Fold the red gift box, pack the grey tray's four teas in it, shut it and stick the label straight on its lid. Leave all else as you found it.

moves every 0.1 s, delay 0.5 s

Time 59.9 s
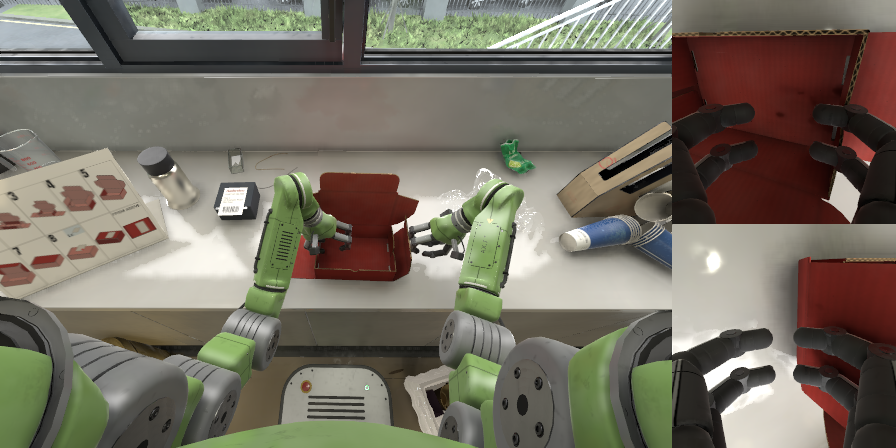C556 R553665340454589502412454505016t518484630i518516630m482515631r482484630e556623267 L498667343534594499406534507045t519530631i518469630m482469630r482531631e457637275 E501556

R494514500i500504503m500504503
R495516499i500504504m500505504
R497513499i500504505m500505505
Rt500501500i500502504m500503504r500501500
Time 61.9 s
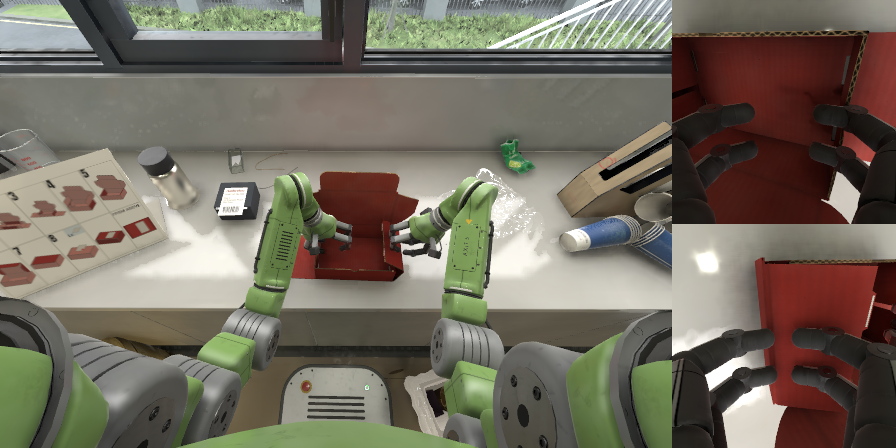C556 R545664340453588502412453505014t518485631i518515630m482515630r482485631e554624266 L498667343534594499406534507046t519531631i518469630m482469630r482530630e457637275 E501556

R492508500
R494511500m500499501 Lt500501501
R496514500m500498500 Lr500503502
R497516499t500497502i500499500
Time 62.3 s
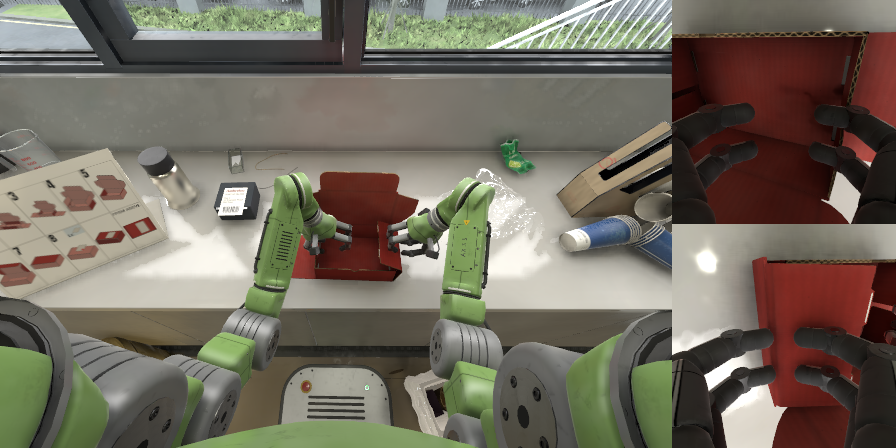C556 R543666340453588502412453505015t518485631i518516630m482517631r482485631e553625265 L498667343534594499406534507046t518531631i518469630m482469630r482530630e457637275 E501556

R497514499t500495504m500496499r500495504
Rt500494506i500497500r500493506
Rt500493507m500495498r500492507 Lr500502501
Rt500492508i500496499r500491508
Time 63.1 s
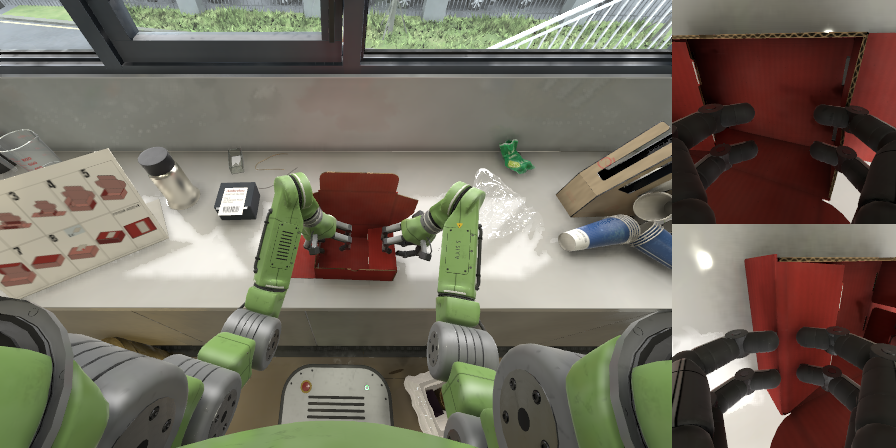C556 R541668341453588503412453504013t518489625i518518631m482518632r482489626e553627266 L498667344534594499406534508045t518531631i518469630m482469630r482531631e457637276 E501556

R512494499t500497501m500501500
R510497499t500505496m500502501r500493503
Rt500506495i500501501m500503501r500504496
Rt500505496i500502501r500507494 Lt501502501
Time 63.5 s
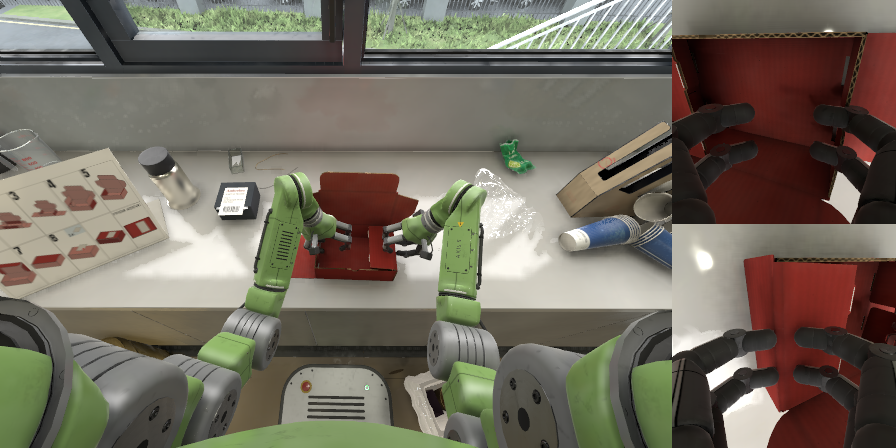C556 R542666341453588503412453505016t518482633i518514630m482513630r482485631e553626266 L498667343534594499406534508045t518530631i518469630m482469630r482531631e457637276 E501556

Ri500502501r500507495 Lr500503502
Rm500502501 L499500500500500500500
Ri500502500r500502499
Lt500501501
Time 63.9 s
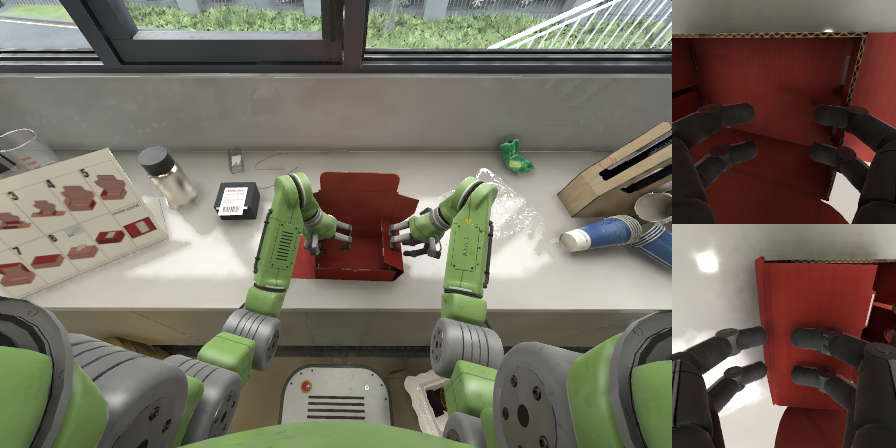C556 R545665340453588502412453505015t518482632i518513630m482514630r482477636e554625266 L498667343534594499406534507045t518530631i518469630m482469630r482531630e457637275 E501556

Ri500502500
Ri500501500m500501501
Lr500501501
hold
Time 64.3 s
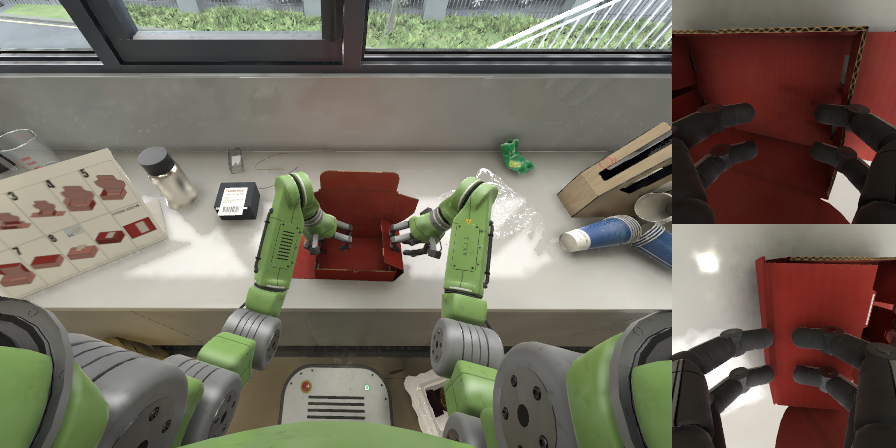C556 R545664340453588502412453505014t518485630i518514630m482515630r482484631e554625266 L498666343533594500406533507046t519532631i518469630m482469630r482532631e458637275 E501556

L499506495498500497500
R500500499 L498511493497500496500t499500500r500500501
L498512492t499501501r500501500
Lr500501500
R496502499 L499511494498500497500
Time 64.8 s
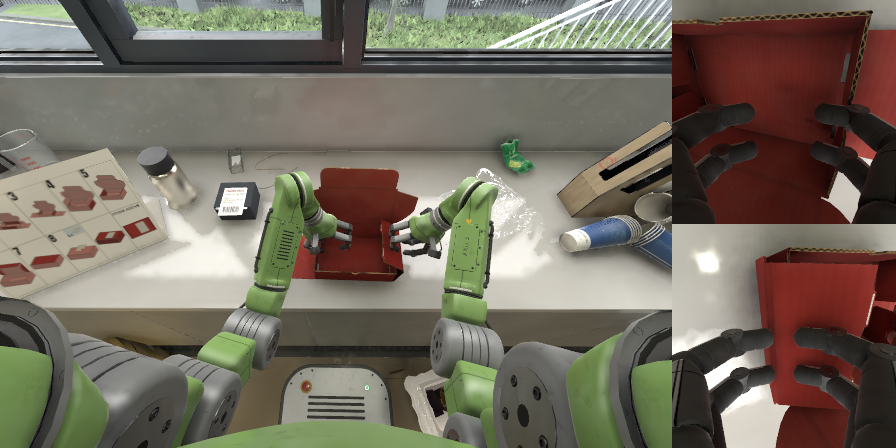C556 R545664340453588502412453505015t518485630i518516630m482516631r482484631e554625266 L498666343533594500406533507046t519531632i518469630m482469630r482532631e457637275 E501556

R493504500 L499511494
R490506500
R490506500
R492508500 Lr500503502
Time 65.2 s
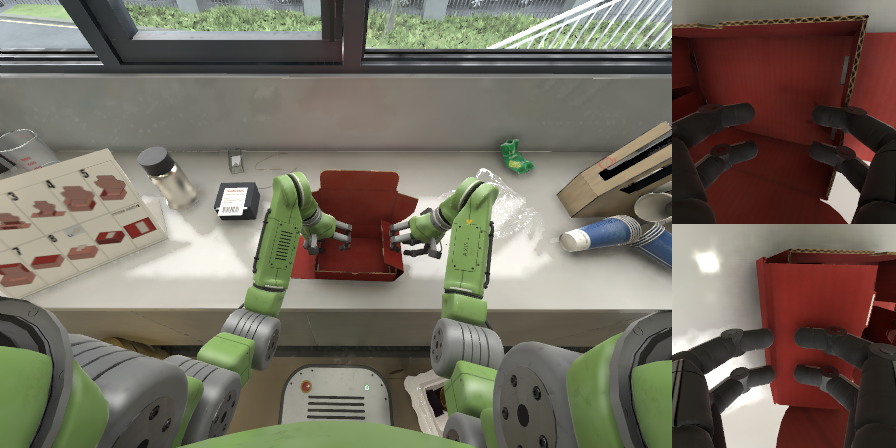C556 R545665340453588502412453505015t518485630i518516630m482516631r482484631e554625266 L498667343534594499406534508044t518529630i518469630m482469630r482530631e457637275 E501556

R494510499
R495513499m500499500 Lt501504502
R496516499t500497503i500499500m500498500r500497503 Lr500503502
R497515499t500495505m500497500
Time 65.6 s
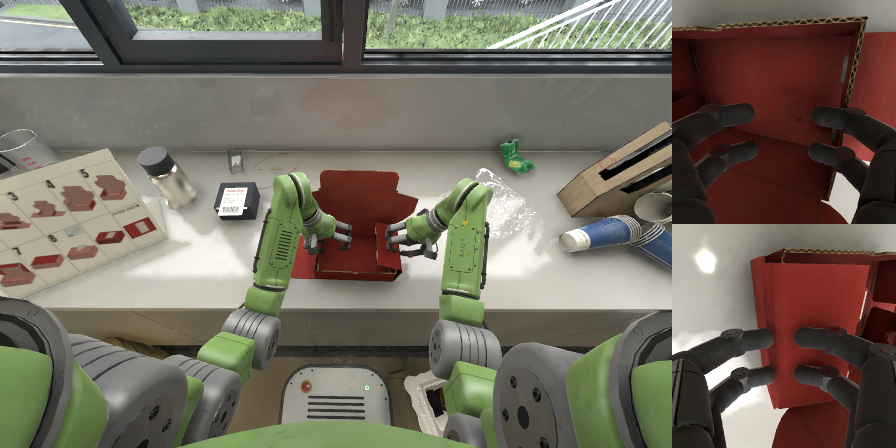C556 R542666340453588503412453504015t518485630i518516630m482517631r482485630e553626265 L498667343535594498407535508044t518529630i518469630m482469630r482530630e457637275 E501556

Rt500493506i500497500r500493506 Lt501504502
Rt500492508m500495499r500491508
Rt500490508i500496499m500495498r500490509 Lt501504502
Rt500489509r500488510
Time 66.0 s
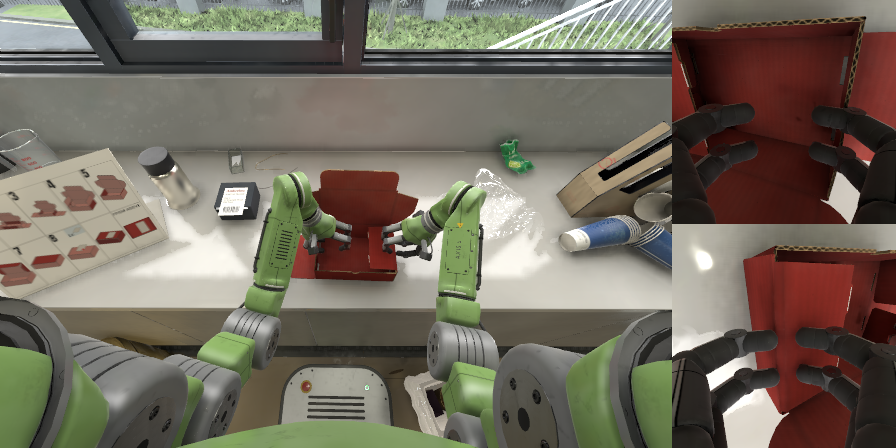C556 R541668341453588503412453504013t518489626i518518631m482518631r482489626e553627266 L498667344534594499407534509044t518529630i518469630m482469630r482531631e457637276 E501556

Rt500488510i500495499m500494497r500487510
Rt500487511r500486511 Lt501503502r500502500
R498513499t500486511i500495499r500485511
Rt500485512r500484512
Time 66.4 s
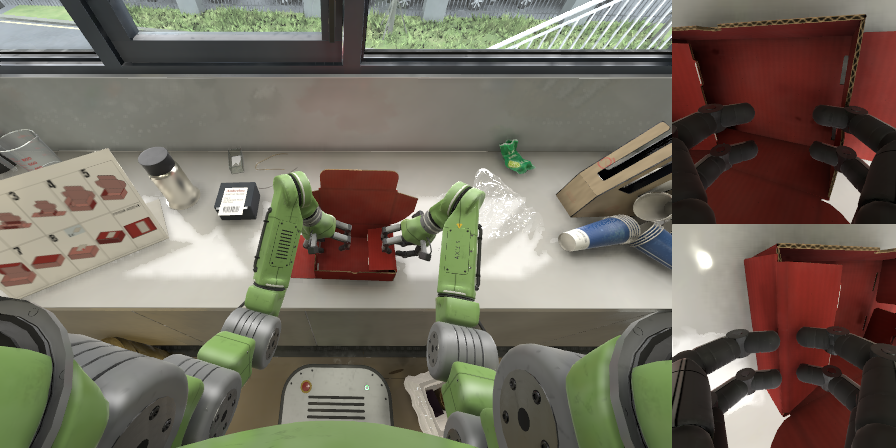C556 R541668341453588503412453504012t518490625i518518631m482518632r482490625e553627266 L498667344534594498407534509045t518530630i518469630m482469630r482531631e457637276 E501556

Rt500485512r500483512
Rt499484512m500499500r500482512
Rt499483511i500496498m500502501r500481511
Rt499483511i500496498m500503501 Lt501502502
